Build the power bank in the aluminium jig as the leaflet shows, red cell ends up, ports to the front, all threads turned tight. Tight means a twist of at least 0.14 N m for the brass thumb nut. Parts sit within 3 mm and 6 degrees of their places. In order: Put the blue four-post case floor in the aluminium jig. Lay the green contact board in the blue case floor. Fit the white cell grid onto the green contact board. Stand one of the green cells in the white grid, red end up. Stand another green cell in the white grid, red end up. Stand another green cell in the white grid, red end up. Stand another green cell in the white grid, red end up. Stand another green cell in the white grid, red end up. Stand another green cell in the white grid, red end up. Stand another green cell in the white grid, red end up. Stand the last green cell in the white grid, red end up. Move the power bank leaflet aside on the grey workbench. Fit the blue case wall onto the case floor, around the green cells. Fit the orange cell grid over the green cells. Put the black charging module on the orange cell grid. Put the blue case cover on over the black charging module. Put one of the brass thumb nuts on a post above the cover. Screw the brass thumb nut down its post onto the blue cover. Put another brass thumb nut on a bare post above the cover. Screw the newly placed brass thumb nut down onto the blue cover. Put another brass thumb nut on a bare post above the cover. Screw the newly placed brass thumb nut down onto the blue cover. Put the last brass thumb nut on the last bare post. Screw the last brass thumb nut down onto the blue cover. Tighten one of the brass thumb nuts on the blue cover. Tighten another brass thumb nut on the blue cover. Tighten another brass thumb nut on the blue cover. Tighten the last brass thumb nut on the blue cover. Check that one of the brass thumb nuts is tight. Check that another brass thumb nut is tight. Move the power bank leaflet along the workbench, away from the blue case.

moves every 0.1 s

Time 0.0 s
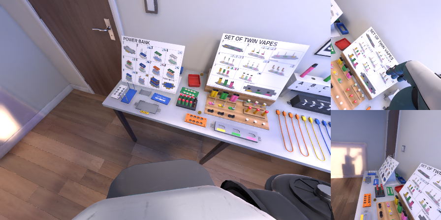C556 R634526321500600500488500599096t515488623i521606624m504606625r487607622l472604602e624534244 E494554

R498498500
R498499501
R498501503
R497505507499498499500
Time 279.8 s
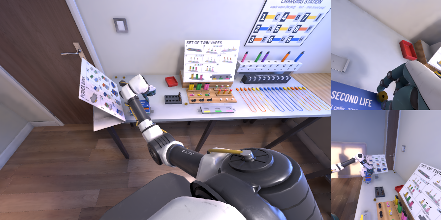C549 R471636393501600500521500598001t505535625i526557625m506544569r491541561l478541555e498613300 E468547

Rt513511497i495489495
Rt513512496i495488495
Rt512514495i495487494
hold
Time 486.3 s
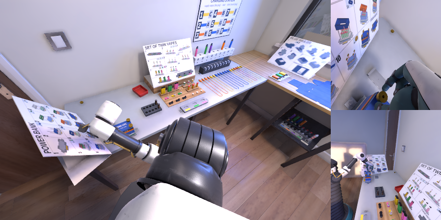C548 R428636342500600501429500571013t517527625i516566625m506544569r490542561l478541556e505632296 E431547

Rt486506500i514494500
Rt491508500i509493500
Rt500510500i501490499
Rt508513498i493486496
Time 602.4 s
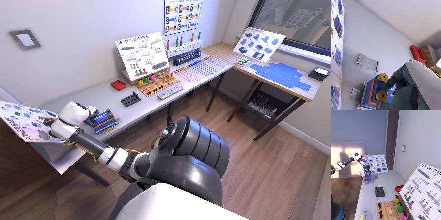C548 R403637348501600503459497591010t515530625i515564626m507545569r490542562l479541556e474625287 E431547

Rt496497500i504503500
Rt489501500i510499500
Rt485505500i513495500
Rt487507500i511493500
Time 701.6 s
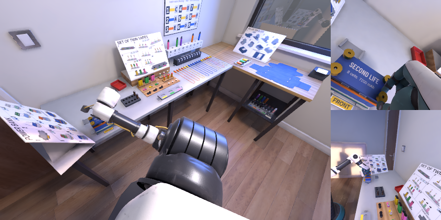C548 R423637365500600500441500580008t514530624i516560626m506545562r490543556l478542550e502624314 E431547

hold
hold
hold
hold
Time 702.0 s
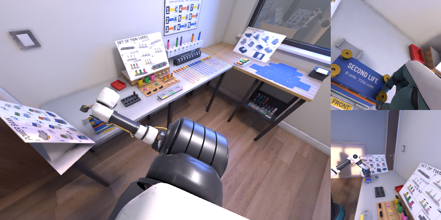C548 R423637365500600500443500582008t515530624i516560626m506545562r490543556l478542550e502625314 E431547

R500499498501508500500
R500499498501515500500
R499498498500518500500
R499498499500517500500
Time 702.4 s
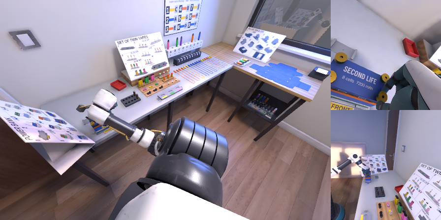C548 R423637365500600500456500590008t514530624i516560626m506545562r490543556l478542550e497626310 E431547

R500498499500512500500
hold
hold
R500499499500493500500
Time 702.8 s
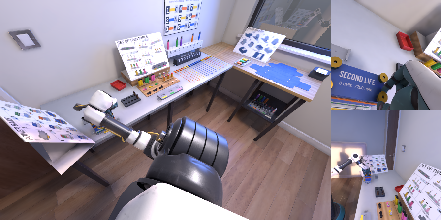C548 R423637365500600500466500594008t514530624i516560626m506545562r490543556l478542550e494626308 E431547

R500499499500487500500
R501498498500489500500
hold
hold
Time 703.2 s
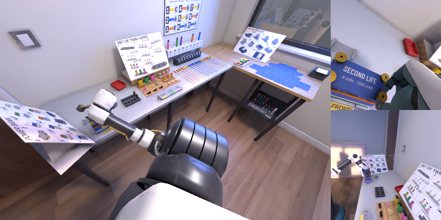C548 R423637365500600500454500589008t516530625i516560626m506545562r490543556l478542550e498626310 E431547

R500499499500505500500t505519494i503484494m500500501l500500501
R500499499500509500500t506529488i505474488r500499501
R500498499500511500500t506534484i506469484
R500498499500510500500t507536484i506467484
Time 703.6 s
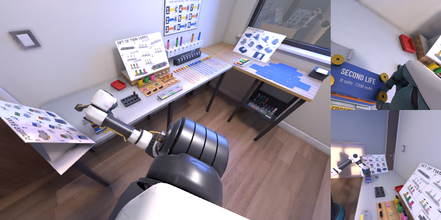C548 R423637365500600500463500593007t515531624i516560625m506545563r490543556l478542551e495626308 E431547

Rt508535484r500501499
hold
R500499499500501500500
hold
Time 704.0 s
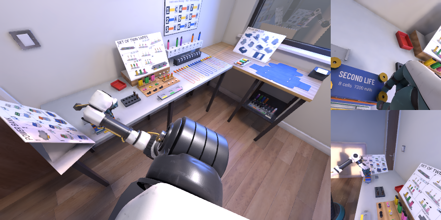C548 R423637365500600500467500595007t514531624i516559626m506545563r490543556l478542551e494626307 E431547

hold
R500498499500502499500
R500498499500503499500
Rt510536483m500500499
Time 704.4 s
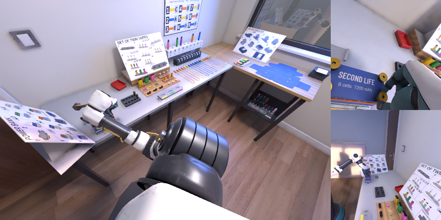C548 R423637365500600500469500595007t514531624i516559626m506545563r490543556l478542551e493626307 E431547

hold
hold
R501498499500501500500
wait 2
R501499499501501500500
hold
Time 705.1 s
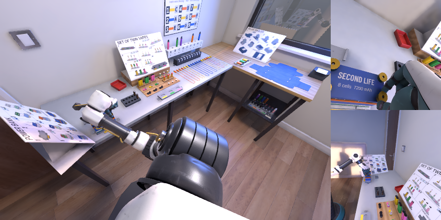C548 R423637365500600500470500595007t514531624i516559626m507545562r490543556l478542551e493626307 E431547

R501498499500501500500
hold
Rt511536483i506468484
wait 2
R500499499500500500500
hold
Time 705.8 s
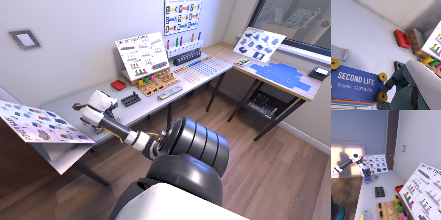C548 R423637365500600500470500595007t514531624i516560626m507545562r490543556l478542551e493626307 E431547

R501498499
hold
hold
hold
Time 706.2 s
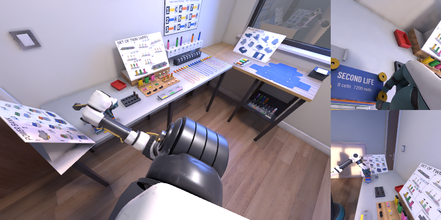C548 R423637365500600500470500595007t516531624i516560626m507545562r490543556l478542551e493626307 E431547

R500499499500501500500
hold
hold
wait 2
R500498499500506500500
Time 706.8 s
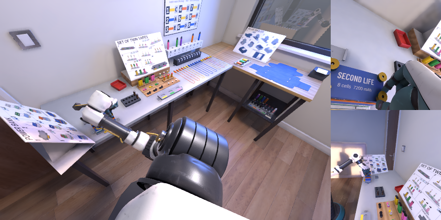C548 R423637365500600500471500596007t516531624i516560626m507545562r490543556l478542551e493626307 E431547

R500498498500510500500
R500498498500508500500
hold
R500498499
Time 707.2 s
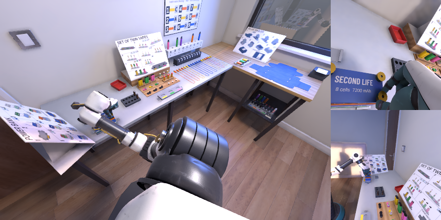C548 R423637365500600500480500598007t516531624i516560626m507545562r490543556l478542551e490626305 E431547

R500498499500501500500
hold
hold
R500498499500507500500
R499498499500513500500
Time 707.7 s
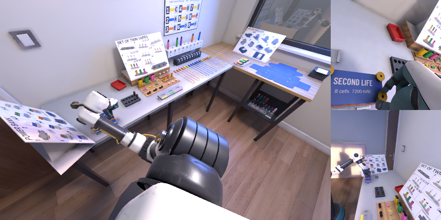C548 R423637365500600500486500599007t516531624i516560626m507545562r490543556l478542551e489626305 E431547

R499498498500511500500
hold
hold
hold
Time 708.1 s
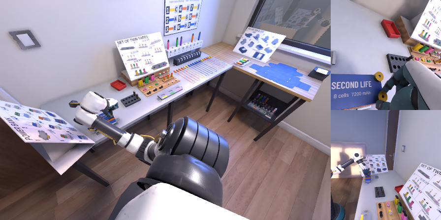C548 R423637365500600500493500600007t516531624i516560626m507545562r490543556l478542551e486626303 E431547

R500498499500507500500
R500498499500513500500
R499498499500511500500
hold
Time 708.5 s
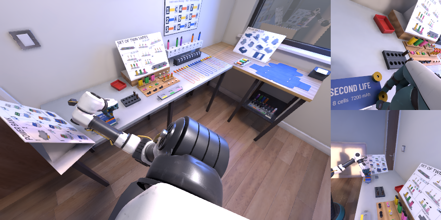C548 R423637365500600500505500600007t515531624i516560626m507545562r490543556l478542551e483625302 E431547

R500498499
hold
hold
R500498499500504500500
R500498499500507500500
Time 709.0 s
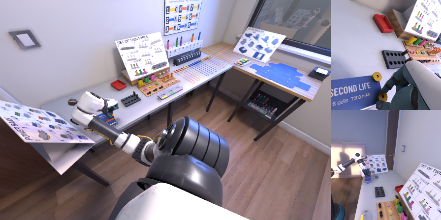C548 R423637365500600500507500600007t515531624i516560626m507545562r490543556l478542551e483625302 E431547

R500498499500506500500
hold
hold
Rt507528489i504475489
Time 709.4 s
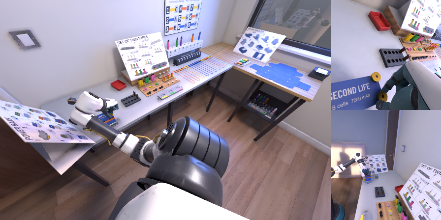C548 R423637365500600500512500599007t515531624i516560626m507545562r490543556l478542551e482624302 E431547

Rt502510497i501491497
Rt500499500i499501500
Rt499497500i497503500
Rt500495500i499504500
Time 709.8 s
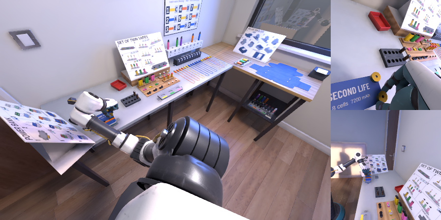C548 R423637365500600500512500599010t515529625i516562626m507545562r490543556l478542551e482624302 E431547

Rt500493500i499508499m500499505r500498503l501498503
Rt500496500m500499504r500496505l500499503
Rt500499500i500504500m500499508r500499505l500499504
Rm500500504r500499503
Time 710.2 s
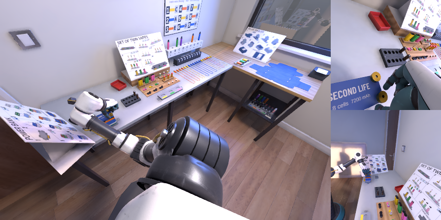C548 R423637365500600500512500599018t515524624i515570625m507544567r490540560l478541554e482624302 E431547

R500497499i500499500m500500502r500500502l501498504
R500495499t500501500m500500502r500500502
Rr500500502l501499503
Rr500500502
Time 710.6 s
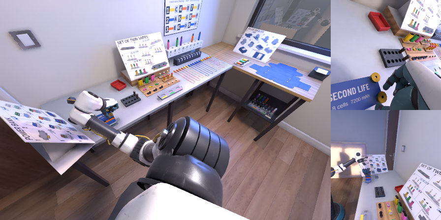C548 R423636365500600499512500599017t515525624i515569625m507544571r490541563l479539558e481624302 E431547

Rm500500502r500500502
Rm500500502r500500502l500500501
Rm500500502r500500502
Rm500500502
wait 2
R501498498501492500500
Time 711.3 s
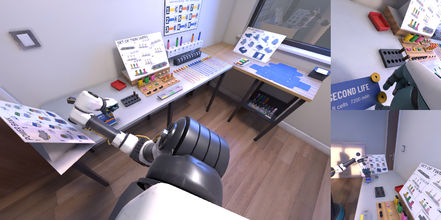C548 R423636365500600500512500599016t515525624i515569625m507543574r490540566l479539560e481624302 E431547

R501498498501485500500
R501498499500481500500
R500497499500480500500
R500498499500480500500
